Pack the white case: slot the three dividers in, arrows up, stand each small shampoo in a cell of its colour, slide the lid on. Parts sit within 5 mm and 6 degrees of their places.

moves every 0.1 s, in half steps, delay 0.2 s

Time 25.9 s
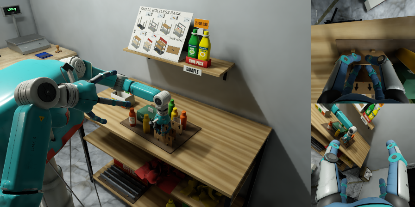C531 R465586401552546572582495443126t500427623i572500623m500572623r428500623e427613313 L506707511500600500400500495014t500513623i515500623m500486624r485500623e446648550

Li495500500r505500500
Lt500493496i490500495m500510494r510500495
L498496501t500487492i482500489m500519488r517500489
L498482501t500486491i482500488m500519487r518500488
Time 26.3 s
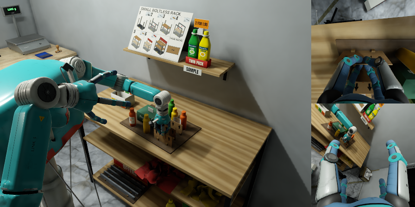C531 R465586401552546572582495443126t500427623i572500623m500572623r428500623e427613313 L506707511500600500400500495005t500509624i510500623m500490624r490500623e446648550

L497462500t500489494i486500492m500515491r513500492
L497438503t500489494i486500492m500515491r513500492
L495422507t500489493i485500491m500516490r514500491
L489408514
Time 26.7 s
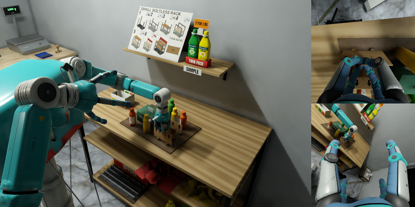C531 R465586401552546572582495443126t500427623i572500623m500572623r428500623e427613313 L506700512500600500400500495002t500507622i508500622m500492622r492500622e446645552

L482398525i486500491m500515491r513500492
L473400540499498498500t500490494
L463410553e465422559
L453424566497498500500t500489493m500516490r514500491e445414565
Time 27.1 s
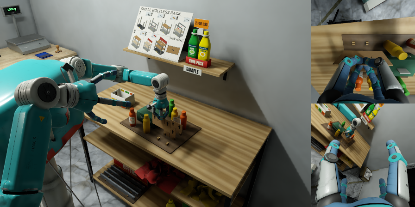C531 R465586401552546572582495443126t500427623i572500623m500572623r428500623e427613313 L504682516501600500400501495002t500507622i508500622m500492622r492500622e446638557

L450436574496498498500e433422557
L445452581e415440551
L441464586499498498500e409458540
L441476589497498497500e407484529
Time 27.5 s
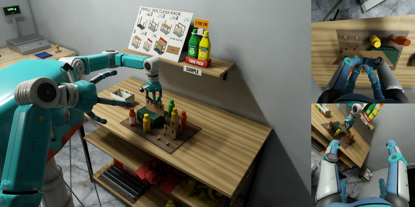C531 R465586401552546572582495443126t500427623i572500623m500572623r428500623e427613313 L492665533503600498400502493001t500507622i508500622m500492622r492500622e430619572

L441484592497498497500e406508520
L440492595t500488493i485500490
L440498595500496497500
L440502595
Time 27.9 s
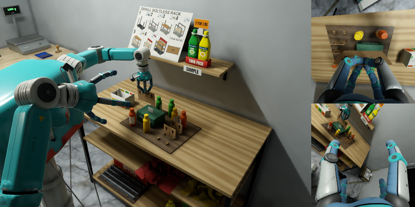C531 R465586401552546572582495443126t500427623i572500623m500572623r428500623e427613313 L480662553505600495400504491001t500507622i508500622m500492622r492500622e409619577

L439506593499498498500
L441512592
L441514592500498500500t500489493i486501491
L441514592499498498500
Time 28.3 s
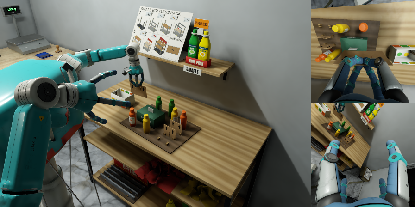C531 R465586401552546572582495443126t500427623i572500623m500572623r428500623e427613313 L466663573506600494401506489001t500507622i507500622m500492622r492500622e392624576

L441516592500498497500
L442518594500498497500
L444520592
L442522591499498498500
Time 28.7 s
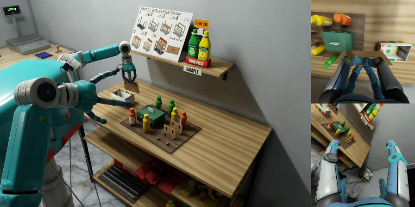C531 R465586401552546572582495443126t500427623i572500623m500572623r428500623e427613313 L453667593508599494401507488001t500507622i508500622m500492622r492500622e382625574

L444524589
L444532587
L449536580502500499500
L463538559
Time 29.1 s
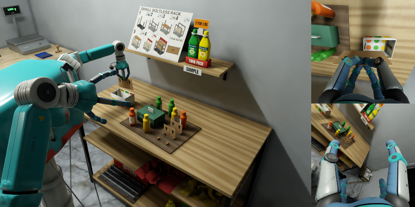C531 R465586401552546572582495443126t500427623i572500623m500572623r428500623e427613313 L441673613509599492401508487001t500507622i508500622m500492622r492500622e379625573

L478536536
L490522516
hold
L500498500
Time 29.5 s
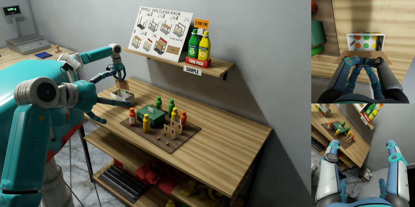C531 R465586401552546572582495443126t500427623i572500623m500572623r428500623e427613313 L435681622509599493401508487001t500507622i508500622m500492622r492500622e380627573

hold
L500500500t500488493i486501491r514501492
L497510497500498500500
L495520494
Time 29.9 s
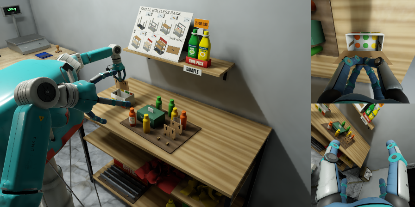C531 R465586401552546572582495443126t500427623i572500623m500572623r428500623e427613313 L435681622509599493401508487001t500507622i508500622m500492622r492500622e380627573

L498522494i486501491r514501491
L499520496i487501492r513501492
L499518498
L498516501t500489493i487501492m500515491r513501492
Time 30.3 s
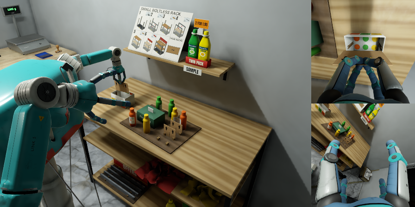C531 R465586401552546572582495443126t500427623i572500623m500572623r428500623e427613313 L434686621509599493401508486001t500507622i508500622m500492622r492500622e380630572

L495510504i487501492r513501492
L494504505i487501492r513501492
L497502503500498503500i487501492r513501492
L500502500502498506500i487501492r513501492
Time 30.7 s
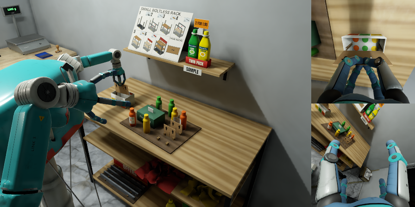C531 R465586401552546572582495443126t500427623i572500623m500572623r428500623e427613313 L434688621509599493401508486001t500507622i508500622m500492622r492500622e380631572

L503506497506500508500i487501492r513501492
L506512495508500509500i487501492r513502492
L508518494506500508500t500488493i487502492r513502492
L506518495506500508500i487502492r513502492
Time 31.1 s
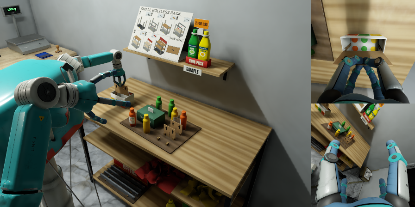C531 R465586401552546572582495443126t500427623i572500623m500572623r428500623e427613313 L434690621504600497401503486001t500507622i508500622m500492622r492500622e381631572

L503512497i487502492r513502492
Li487502492r513502492
Li487502493r512502493
Lt500489493i488502493r512502493
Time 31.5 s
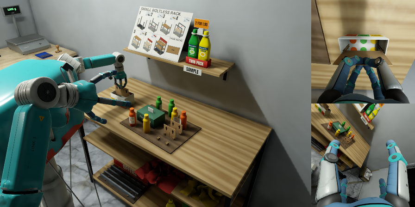C531 R465586401552546572582495443126t500427623i572500623m500572623r428500623e427613313 L435693620500600499401500486001t500507622i508500622m500492622r492500622e382632572

L497500500i488502493r512502493
L497512500i488502493m501514492r512502493
L498528501i488502493r512502493
L498536501i488502493r512502493
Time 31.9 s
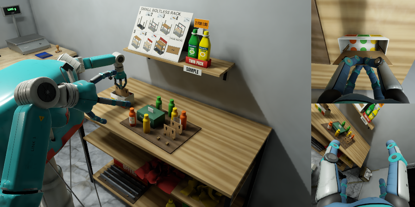C531 R465586401552546572582495443126t500427623i572500623m500572623r428500623e427613313 L435694620500600499401500486001t500507622i508500622m500492622r492500622e382632572

L498538501502500499500i488502492r512502493
L500538500i488502492r512502493
L500536500i488502492r511502493
L500528500i488502493m501515491r512502493
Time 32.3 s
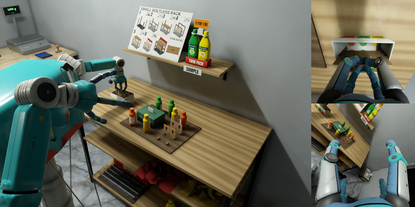C531 R465586401552546572582495443126t500427623i572500623m500572623r428500623e427613313 L435703620501600500401501486002t500507622i508500622m500492622r492500622e384637570

L500520500t500488492i487502492r513502492
L500510500i487502492m501516490r513502492
Li487502492m501516490r513502492
Li486502491m501517489r514502491
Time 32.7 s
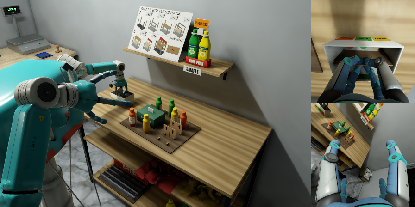C531 R465586401552546572582495443126t500427623i572500623m500572623r428500623e427613313 L435708620501600500401501486001t500507622i508500622m500492622r492500622e385639570

L498500501t500486491i485502490m501518488r515502490
Lt500489494i488501493m501514492r512501493
L498498501t500496498i496501498m500505498r504501498
Lt500501500i501500500m500499500r499500500
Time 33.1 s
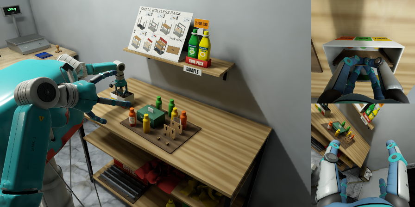C531 R465586401552546572582495443126t500427623i572500623m500572623r428500623e427613313 L435708620501600500401501486001t500507622i508500621m500492622r492500621e386639570

L498498501t500502500i502500500m500498500r498500500
L498494501t500503500i503500500m500497500r497500500
L497476500t500504500i504500500m500496500r496500500
L499454498t500510500i510500500m500490500r490500500
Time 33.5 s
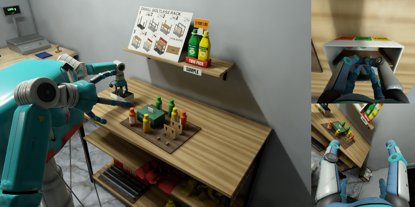C531 R465586401552546572582495443126t500427623i572500623m500572623r428500623e427613313 L435708620501600500401501486006t500510622i510500622m500490623r490500622e386639570

L503434495i509500501r490500501
L510424490i507500501r493500501
L527424473i503500501r497500501
L547430454500502500500t500501501
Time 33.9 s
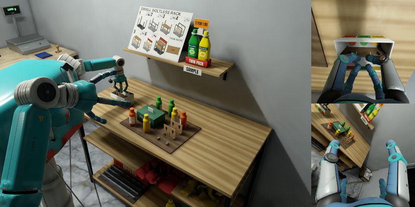C531 R465586401552546572582495443126t500427623i572500623m500572623r428500623e427613313 L436695619501600500401501486024t500519622i519500622m500482622r481500622e382633571

L562446440
L571464432498502501500
L576478428
L577484427500502500500
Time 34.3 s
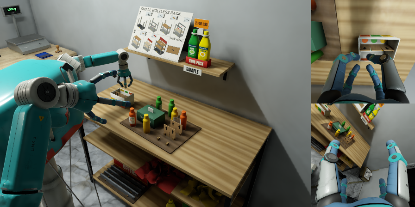C531 R465586401552546572582495443126t500427623i572500623m500572623r428500623e427613313 L449684607500600500401500487026t500520623i519500623m500480623r480500623e385630573

L576484425500502500500
L576484425
L577484427498502501500
L576484428
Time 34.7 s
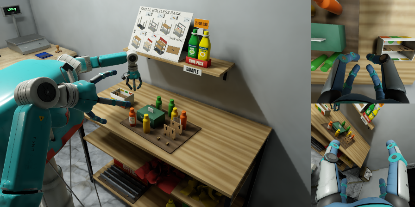C531 R465586401552546572582495443126t500427623i572500623m500572623r428500623e427613313 L466681591500600501401500488026t500520623i519500623m500480623r480500623e396631574

L574484427499502498500
L576484425499502498500
L577484427e578508485
L576486428500502500500e580506481
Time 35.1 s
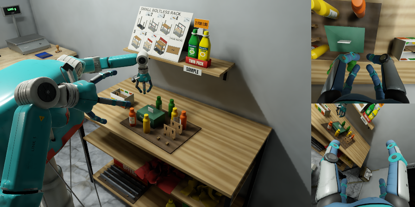C531 R465586401552546572582495443126t500427623i572500623m500572623r428500623e427613313 L481678577500600500401500489026t500520623i519500623m500480623r480500623e407632574

L576486428500504500500e580486484
L576484428e582484480
L576482428499502498500
L576484428
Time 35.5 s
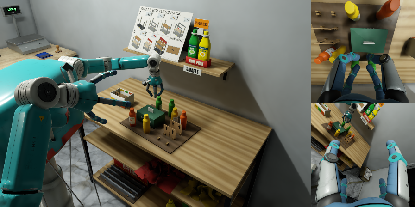C531 R465586401552546572582495443126t500427623i572500623m500572623r428500623e427613313 L500675559499600501400499491026t500520623i519500623m500480623r480500623e429630569

L576488428499502498500
L576494428
L571518432500502500500
L562544440
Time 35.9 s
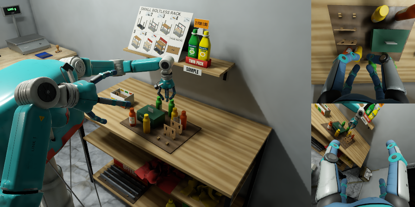C531 R465586401552546572582495443126t500427623i572500623m500572623r428500623e427613313 L515673545500600500400500492026t500520623i519500623m500480623r480500623e443632562

L546570455499502498500
L528584474
L512576490
L505554496
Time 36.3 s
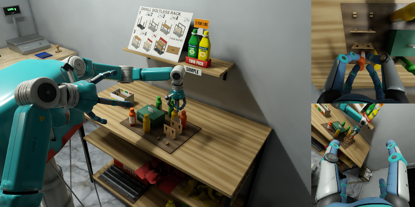C531 R465586401552546572582495443126t500427623i572500623m500572623r428500623e427613313 L527688533499600500400499494026t500520623i519500623m500480623r480500623e457638548

L499528498
hold
hold
hold
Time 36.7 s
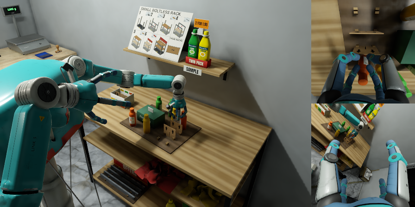C531 R465586401552546572582495443126t500427623i572500623m500572623r428500623e427613313 L528696532500600500400500494026t500520623i519500623m500480623r480500623e457641545

L500510500500502500500
L499526498
L499536498500502500500
L499538498
L499532498
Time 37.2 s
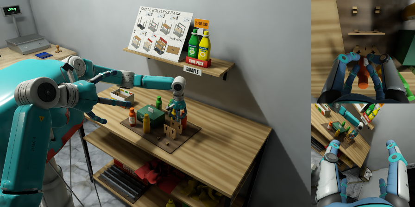C531 R465586401552546572582495443126t500427623i572500623m500572623r428500623e427613313 L528700532500600500400500495026t500520623i519500623m500480623r480500623e457643544

L499524498
L500512500
hold
hold
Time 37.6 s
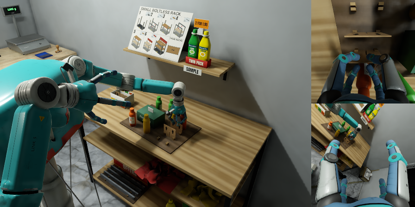C531 R465586401552546572582495443126t500427623i572500623m500572623r428500623e427613313 L528706532500600500400500496026t500520623i519500623m500480623r480500623e457644542

L497496500
hold
Lt500495499i496500500m500503500r504500500
Lm500504500
Lt500495500i495500500r505500500
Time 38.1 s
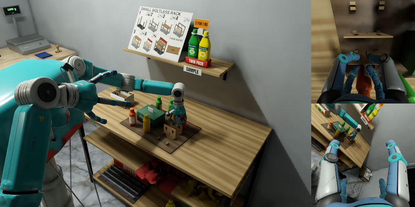C531 R465586401552546572582495443126t500427623i572500623m500572623r428500623e427613313 L528707532500600500400500496026t500520623i519500623m500480623r480500623e457645542

Lt500496500i495500500m500504500r505500500
Lt500496500i495500500m500504500r505500500
Lt500495500i495500500m500504500r505500500
Lt500496500i495500500m500504500r505500500
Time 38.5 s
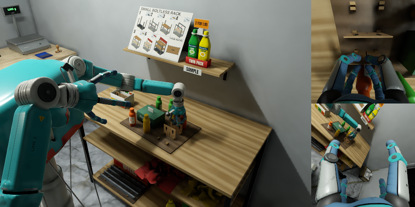C531 R465586401552546572582495443126t500427623i572500623m500572623r428500623e427613313 L528707532500600500400500496016t500514623i514500623m500484623r485500623e457645542

Lt500497500i496500500m500504500r504500500
Lt500498500m500504500r503500500
Lt500496498i493500496m500506497r508500496
Lt500486491i480500486m500519487r520500486
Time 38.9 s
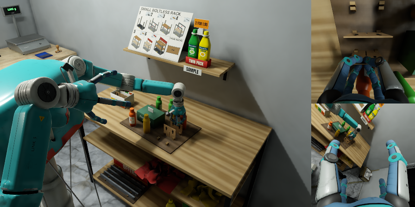C531 R465586401552546572582495443126t500427623i572500623m500572623r428500623e427613313 L528707532500600500400500496007t500509623i510500624m500489623r490500624e457645542

Lt500481486i473500478m500526480r528500478
L498494501t500484489i477500483m500520485r523500483
L498480501m500520486
L497460500t500484489i476500482m500522485r525500482
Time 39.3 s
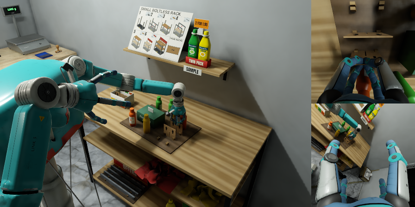C531 R465586401552546572582495443126t500427623i572500623m500572623r428500623e427613313 L528707532500600500400500496001t500507621i507500621m500492621r492500622e457645542

L494440502500502500500t500483488i475500481m500523484r525500481
L488424510500504500500
L472414526499510498500
L456412541499518498500
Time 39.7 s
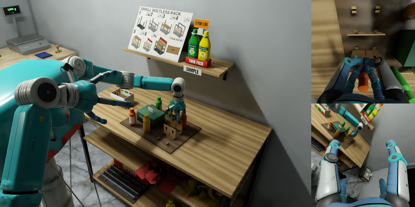C531 R465586401552546572582495443126t500427623i572500623m500572623r428500623e427613313 L527695533500600500400500497001t500507621i507500621m500492621r493500622e456641546

L440424554499526498500
L433440560499530498500
L437460556496534498500
L446474551496536498500
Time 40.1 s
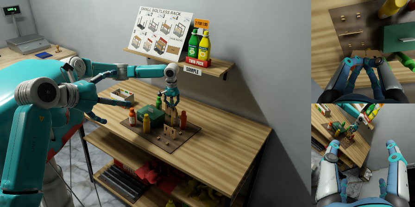C531 R465586401552546572582495443126t500427623i572500623m500572623r428500623e427613313 L516679544501600499401502514001t500507621i507500621m500492621r493500622e445633560

L448482550496538498500m500522484
L446486551496538498500
L442490555497538500500i476501482
L437492559497538500500
